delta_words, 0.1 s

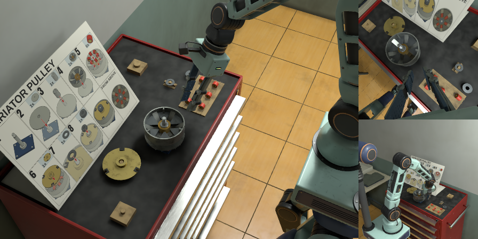R 27 998 865, -34 92 -18, -47 1 88, 32. Base. Camera 1085, 0 78 62, 100 0 0

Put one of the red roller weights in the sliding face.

R right 11 down 7 away 11 tipnear 2 ccw 9 tipleft 3 B500500500
